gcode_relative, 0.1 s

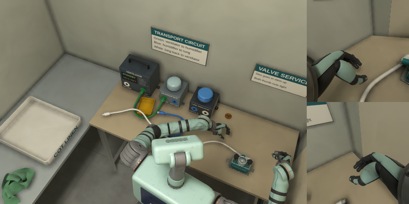R 512 -323 202, 45 61 -66, 70 -70 -17, 23, tips 13 22 104, 20 57 106, 5 57 105. L 564 -36 59, -7 -54 -84, -97 23 -7, 30, tips 13 -18 104, 20 -61 105, 5 -61 105. Base. Camera -387 -198 1569, 49 35 -80, 55 -83 -3

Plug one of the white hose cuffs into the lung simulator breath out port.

T1 G91 G1 X0.0 Y0.0 Z0.0 A0.0 B0.0 C0.0 S22.5
T2 G91 G1 X-7.1 Y-10.8 Z-3.0 A2.5 B-0.4 C1.4 S24.2
T2 M100 (index) 0.0 1.0 0.0
T2 M100 (middle) 0.0 1.0 0.0
